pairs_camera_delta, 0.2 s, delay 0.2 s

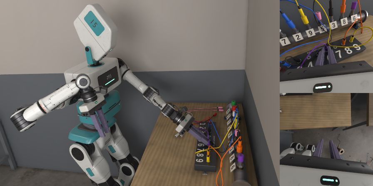R -163 182 1191, 33 91 26, -45 39 -80, 27. L 353 255 1362, 76 61 -19, -51 39 -77, 12. Base. Camera 1659, -11 -92 -39

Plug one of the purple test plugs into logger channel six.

R: position x=+2 y=+1 z=-1 rotation rx=+0.1 ry=-0.1 rz=+0.1 | L: position x=+2 y=+15 z=+6 rotation rx=+0.6 ry=-0.5 rz=+1.3 grip=-12 | base forward=+0 left=+0 turn_left=+0.0
